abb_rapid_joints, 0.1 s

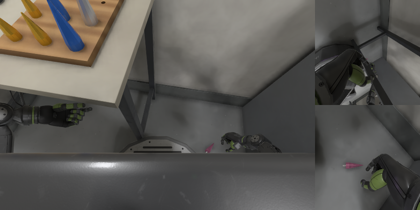R joints -12 37 -12 60 74 -40 -42, 231 -399 94, -36 14 -92, 91 24 -32, 19, tips 16 22 124, 16 68 124, 6 44 73, -10 40 65, -21 39 59. L joints -23 32 30 114 95 -91 94, 304 268 477, 19 -98 5, -17 2 99, 22, tips 15 -21 124, 15 -73 125, 6 -44 74, -10 -41 66, -21 -39 60. Torso joints 7. Base. Head 0 64. Camera 80 0 955, 44 0 -90, 0 -100 0
T_ROB_R: MoveAbsJ [-11.5,36.9,-12.0,59.8,74.3,-39.5,-41.6], vmax, fine, tool0;
T_ROB_R: g_MoveTo 19.3;
T_ROB_R: Set_thumb [15.6,21.7,123.7];
T_ROB_R: Set_index [15.7,68.4,124.2];
T_ROB_R: Set_middle [6.4,43.7,73.2];
T_ROB_R: Set_ring [-9.6,40.0,65.3];
T_ROB_R: Set_little [-21.4,39.4,58.6];
T_ROB_L: MoveAbsJ [-23.1,32.3,29.6,114.1,95.1,-90.6,94.4], vmax, fine, tool0;
T_ROB_L: g_MoveTo 22.0;
T_ROB_L: Set_thumb [14.9,-21.1,123.8];
T_ROB_L: Set_index [14.9,-72.6,125.3];
T_ROB_L: Set_middle [6.3,-43.6,74.0];
T_ROB_L: Set_ring [-10.0,-40.5,66.0];
T_ROB_L: Set_little [-21.1,-39.3,59.8];
Set_torso [7.3];
Set_base [0.0,0.0,0.0];
Set_head [0.0,64.0];

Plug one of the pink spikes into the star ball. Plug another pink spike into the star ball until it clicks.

T_ROB_R: MoveAbsJ [-10.5,34.9,-13.0,58.3,77.1,-37.7,-56.7], vmax, fine, tool0;
T_ROB_R: g_MoveTo 27.2;
T_ROB_R: Set_thumb [15.0,17.4,124.5];
T_ROB_R: Set_index [15.5,76.2,125.0];
T_ROB_R: Set_middle [6.3,43.8,73.6];
T_ROB_R: Set_ring [-9.6,39.9,65.5];
T_ROB_R: Set_little [-21.2,39.7,59.8];
T_ROB_L: Set_thumb [15.0,-20.9,123.9];
T_ROB_L: Set_index [14.7,-72.3,125.2];
T_ROB_L: Set_middle [6.2,-43.6,73.8];
T_ROB_L: Set_ring [-10.0,-40.6,65.6];
T_ROB_L: Set_little [-20.8,-39.3,59.9];
Set_base [0.2,-0.2,0.0];
